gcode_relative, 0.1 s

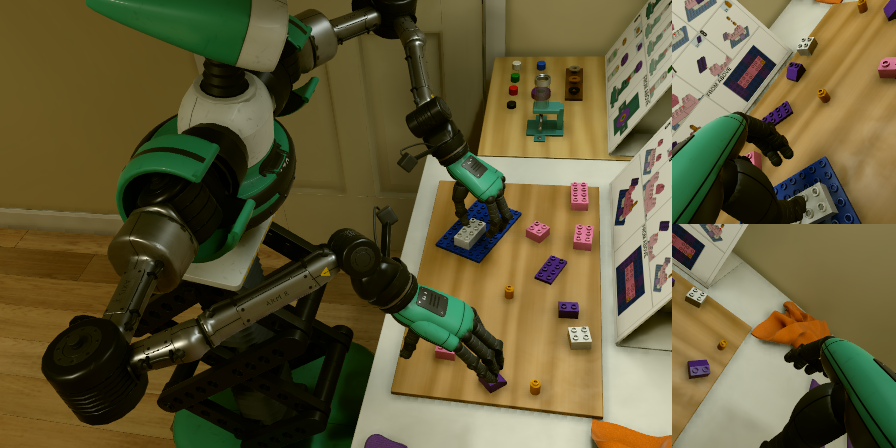R 462 -312 942, 1 0 -100, 100 0 1, 96, tips 15 -12 123, 21 106 124, 4 106 125, -13 107 122, -28 104 102. L 459 90 827, 1 -1 -100, -92 40 -1, 40, tips 15 -18 124, 23 -73 125, 6 -73 124, -10 -42 59, -22 -40 54. Base. Camera 578 -957 1743, -27 72 -64, 96 24 -14

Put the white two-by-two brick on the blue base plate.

T2 G91 G1 X18.8 Y-20.3 Z2.2 A0.1 B0.4 C3.5 S44.0
T2 M100 (index) 0.0 -0.2 1.0
